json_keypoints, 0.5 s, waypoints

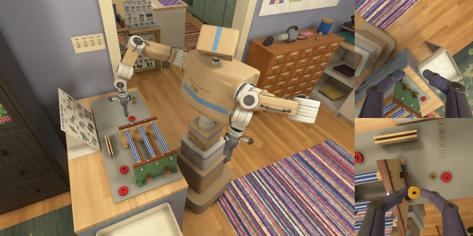R 453 -298 225, 0 0 -100, -49 -87 1, 22, tips 0 -19 146, 0 20 146. L 319 353 319, 17 0 -99, 79 60 14, 34, tips 0 26 146, 0 -25 147. Base. Camera 899 618 1116, -51 -52 -69, -74 68 3
{"right": {"points": [452.9, -297.1, 345.1, 462.8, -279.5, 225.0, 442.5, -315.8, 225.2], "thumb": [0.0, -18.6, 145.8], "index": [0.0, 19.5, 146.1]}, "left": {"points": [298.9, 353.5, 437.1, 340.8, 369.7, 322.5, 297.9, 337.0, 315.1], "thumb": [0.0, 26.1, 145.9], "index": [0.0, -25.0, 146.6]}, "base": [0.0, 0.0, 0.000]}

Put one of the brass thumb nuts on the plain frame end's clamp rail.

{"right": {"points": [454.7, -264.5, 355.1, 452.5, -251.7, 235.1, 457.3, -277.8, 235.2], "thumb": [0.0, -6.3, 141.2], "index": [0.0, 1.0, 138.9]}, "left": {"points": [299.0, 353.8, 437.0, 340.9, 369.8, 322.5, 298.0, 337.1, 315.1], "index": [0.0, -24.8, 146.6]}}
